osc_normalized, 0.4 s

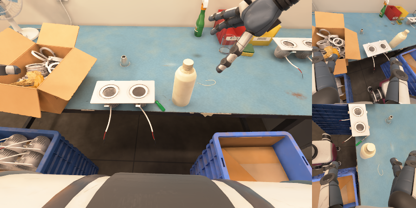R 573 -164 1057, 15 52 -84, 99 -3 15, 126, tips 0 -76 145, 23 102 129, 0 74 147, -23 102 129. L 439 384 1087, 74 -36 -58, -36 -93 11, 126, tips 0 76 145, 23 -101 130, 0 -74 147, -23 -101 130. Camera 177 2 1302, 60 2 -80, 3 -100 0

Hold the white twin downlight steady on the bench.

[0.292, 0.665, -0.174, -0.318, -0.304, 0.066, -1.00, 0.000, 0.000, 0.000, 0.000, 0.000, 0.000, 0.000, 0.000, 0.000, 0.000, 0.000, 0.000, 0.000, 0.000, 0.000, 0.000, 0.000, 0.000, -1.00, 0.000, 0.000, 0.000, 0.000, 0.000, 0.000, 0.000, 0.000, 0.000, 0.000, 0.000, 0.000]
